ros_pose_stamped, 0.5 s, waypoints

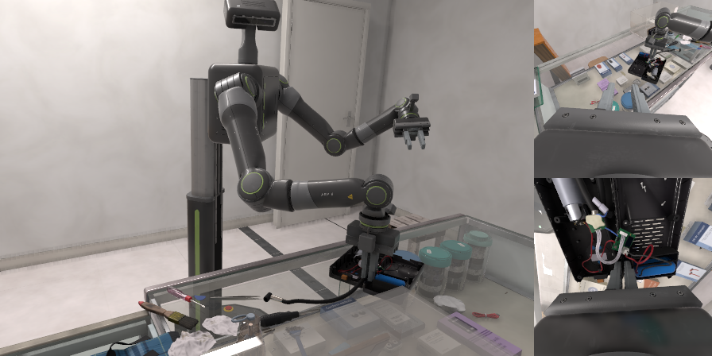R 529 -492 31, 1 1 -100, 94 -34 0, 5. L 648 -61 283, 14 -87 -48, -99 -10 -11, 30. Camera 490 -1335 478, -24 93 -26, 96 26 4
right_pose: {position: {x: 0.5293, y: -0.4922, z: 0.0309}, orientation: {x: -0.819, y: -0.574, z: -0.004, w: 0.000}}
right_gripper: {position: 0.0050}
left_pose: {position: {x: 0.6483, y: -0.0609, z: 0.2828}, orientation: {x: 0.617, y: -0.598, z: 0.410, w: 0.306}}
left_gripper: {position: 0.0297}

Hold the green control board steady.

right_pose: {position: {x: 0.5286, y: -0.4894, z: 0.0304}, orientation: {x: -0.795, y: -0.607, z: 0.001, w: -0.001}}
right_gripper: {position: 0.0000}
left_pose: {position: {x: 0.6485, y: -0.0608, z: 0.2827}, orientation: {x: 0.617, y: -0.598, z: 0.410, w: 0.306}}
